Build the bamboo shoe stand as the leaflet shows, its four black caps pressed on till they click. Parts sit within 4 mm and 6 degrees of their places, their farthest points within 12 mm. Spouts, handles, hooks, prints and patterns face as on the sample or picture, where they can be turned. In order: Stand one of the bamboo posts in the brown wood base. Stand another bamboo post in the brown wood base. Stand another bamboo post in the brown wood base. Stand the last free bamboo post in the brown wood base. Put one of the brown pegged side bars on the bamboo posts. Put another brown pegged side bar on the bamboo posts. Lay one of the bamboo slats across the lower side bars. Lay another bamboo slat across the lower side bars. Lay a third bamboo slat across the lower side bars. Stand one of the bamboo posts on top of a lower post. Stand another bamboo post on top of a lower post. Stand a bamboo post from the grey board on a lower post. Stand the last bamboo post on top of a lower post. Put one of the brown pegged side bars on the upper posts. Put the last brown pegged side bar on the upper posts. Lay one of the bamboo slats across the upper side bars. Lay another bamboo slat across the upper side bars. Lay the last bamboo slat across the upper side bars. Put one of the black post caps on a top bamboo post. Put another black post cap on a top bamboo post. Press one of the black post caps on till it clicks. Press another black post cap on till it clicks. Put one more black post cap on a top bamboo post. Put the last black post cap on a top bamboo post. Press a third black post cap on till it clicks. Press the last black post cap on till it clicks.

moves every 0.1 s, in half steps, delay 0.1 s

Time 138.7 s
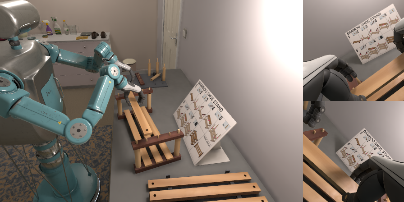C534 R478630441500600500595500533031t515524624i521570625m505570625e432617373 L464621482506598484406500467046t515484624i521423625m504422625e402614532

R500506500 L501506498
R498512499 L501516498
R498518499 L500530497
R498522499 L500542497
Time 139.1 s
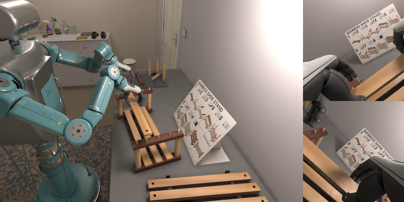C534 R478631441500600500595500533031t515524624i521570625m505570625e431617372 L464623481506598484406500467046t515484624i521423625m504422625e402615532

R498524499500498500500 L500550497
R498520499 L500552500
R498516499 L500548500
R500512500 L500542500
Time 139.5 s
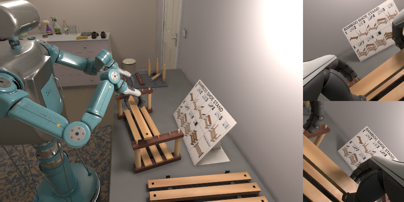C534 R478636440500600500594500533031t515524624i521570625m505570625e430620371 L464633481506598484406500467046t515484624i521423625m504422625e398620532

R500506500 L500524500
R500502500t504527491m499490496
L500500500
hold
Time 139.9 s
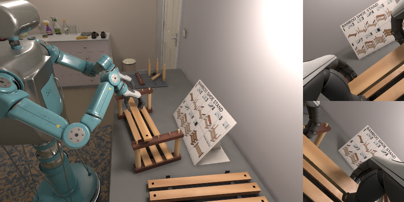C534 R478638440500600500594500533031t515524624i521570625m504570625e429621371 L464638481506598484406500467046t515484624i521423625m504422625e396623533

hold
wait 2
Rt502527491m501491497 L501500498
hold
hold
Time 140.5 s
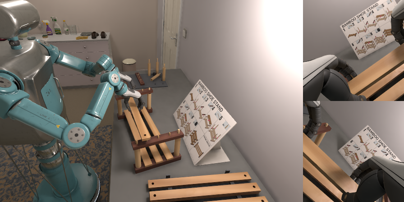C534 R478638440500600500594500533031t516524624i521570625m503570625e429621371 L464638481506598484406500467046t515484624i521423625m504422625e396623532

hold
Lt500495500i500504500m500505500
hold
Rt501527491 Li500504500m500505500
Lt500496500i500504500m500505500
